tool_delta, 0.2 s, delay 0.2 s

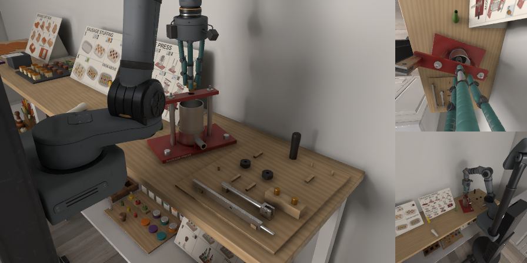R -21 321 930, 0 100 0, 4 0 100, 29. Base. Camera 546, 0 47 88, 100 0 0

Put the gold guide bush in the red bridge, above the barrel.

R502501505509490500471 B500500500
